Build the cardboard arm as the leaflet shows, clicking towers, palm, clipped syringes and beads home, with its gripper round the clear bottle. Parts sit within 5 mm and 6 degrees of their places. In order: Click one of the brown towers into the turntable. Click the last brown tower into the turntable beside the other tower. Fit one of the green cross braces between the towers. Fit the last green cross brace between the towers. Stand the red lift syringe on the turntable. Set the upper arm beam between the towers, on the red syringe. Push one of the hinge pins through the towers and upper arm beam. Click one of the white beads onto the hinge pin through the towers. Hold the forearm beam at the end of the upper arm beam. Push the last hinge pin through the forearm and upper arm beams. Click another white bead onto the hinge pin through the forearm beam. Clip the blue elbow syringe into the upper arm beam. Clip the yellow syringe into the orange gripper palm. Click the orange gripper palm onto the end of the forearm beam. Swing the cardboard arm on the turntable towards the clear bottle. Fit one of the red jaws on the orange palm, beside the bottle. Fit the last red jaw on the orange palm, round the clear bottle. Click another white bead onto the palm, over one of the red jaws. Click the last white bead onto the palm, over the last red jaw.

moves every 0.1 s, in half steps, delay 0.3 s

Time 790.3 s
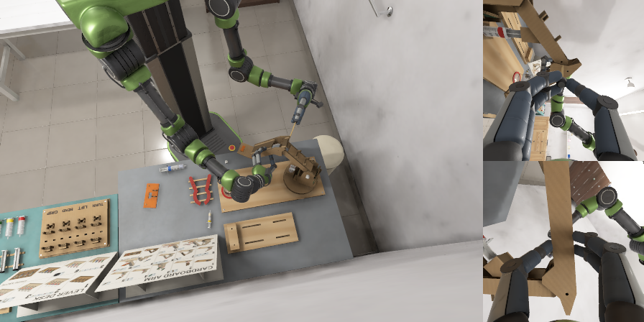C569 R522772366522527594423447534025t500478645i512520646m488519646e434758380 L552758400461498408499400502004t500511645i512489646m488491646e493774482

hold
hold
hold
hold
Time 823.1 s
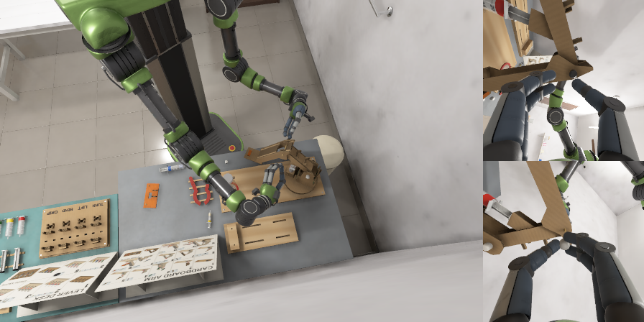C569 R532759346537500593435429526004t500488645i512508646m488509646e441744364 L546763387463500407524403490024t500522645i512480646m488480646e487775483

R501500520 L495502487
R506500538 L490502475
R509502546 L487502472
R509500541 L489500479
L492500488
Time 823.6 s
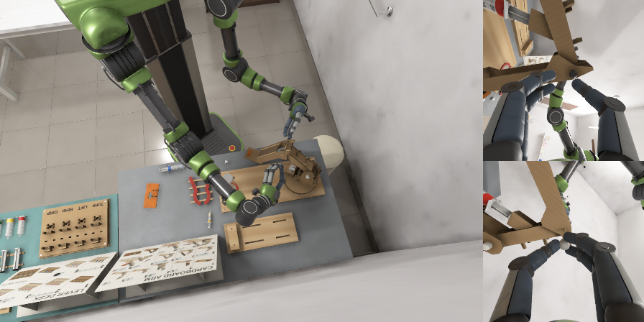C569 R532758346537500593434429526004t500488645i512508646m488509646e441744364 L545763386463500407524403490024t500522645i512480646m488480646e487775483

R502500513
hold
hold
hold
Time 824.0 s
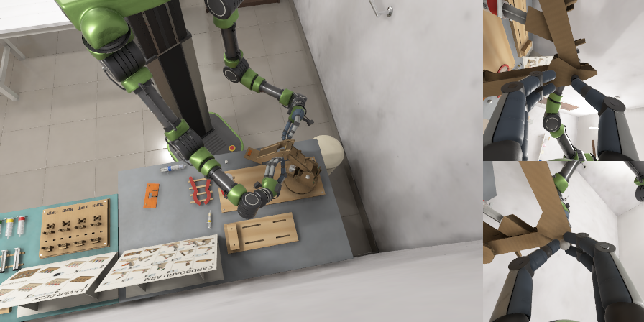C569 R533759353537500593435429526004t500488645i512508646m488509646e441748369 L544764382463500407524403490024t500522645i512480646m488480646e487775482

L499498501
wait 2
R500498506
R502498510
R502498513
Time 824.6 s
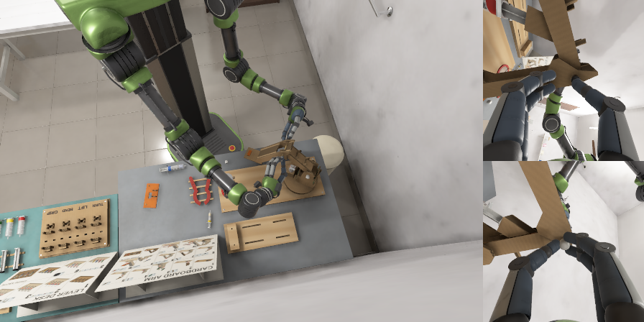C569 R534759353537500593435429526004t500488645i512508646m488509646e441748369 L544764382463500407524403490024t500521645i512480646m488480646e487775482

R502498513
hold
hold
hold
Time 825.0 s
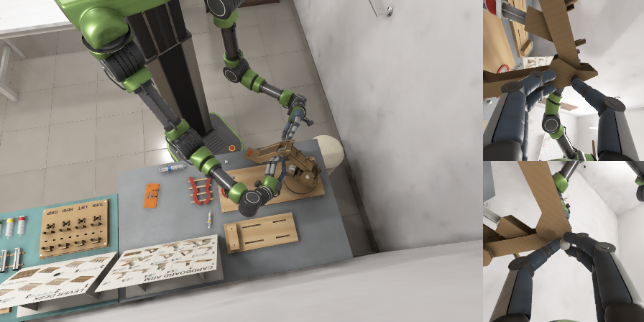C569 R534759355537500593434429526004t500488645i512508646m488509646e441749369 L544764382463500407524403490024t500521645i512480646m488480646e487775482

hold
hold
hold
hold
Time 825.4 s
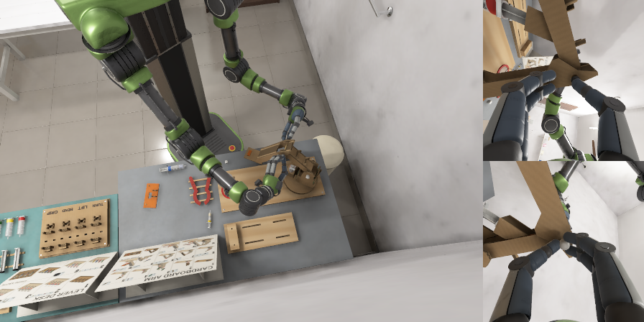C569 R534759355537500593434429526004t500488645i512508646m488509646e441749370 L544764382463500407524403490024t500521645i512480646m488480646e487775482

R499500504
R502500507
R502498510
R502498510
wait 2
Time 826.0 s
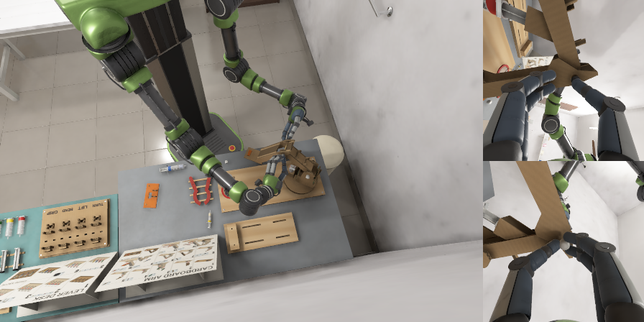C569 R535759356537500593434429526004t500488645i512508646m488509646e441749370 L544764382463500407524403490024t500521645i512480646m488480646e487775482

hold
R499498504
hold
hold
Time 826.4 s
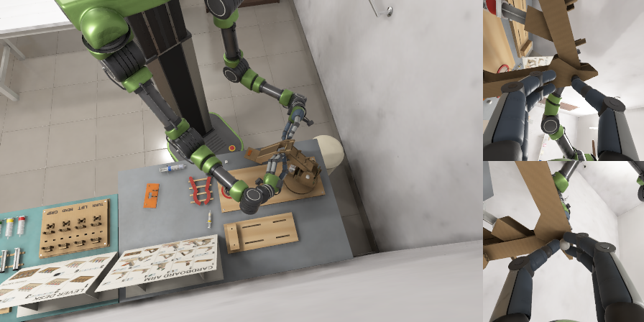C569 R535759357537500593435429526004t500488645i512508646m488509646e441749370 L544764382463500407524403490024t500521645i512480646m488480646e487775482

R499498504t500505498i500494497m500495498 L504498514t500505500i500495500m500495500
Rt500502499i500498499m500498499 L510500525t500515500i500487500m500487500
Rt500499500i500501500m500501500 L518502530508502491500t500522500i500479500m500479500
R496498499t500498500i500502500m500502500 L524504524516502479500t500525500i500474500m500474500
R491498483t500497500i500503500m500504500 L527506511527504468500t500526500i500472500m500472500
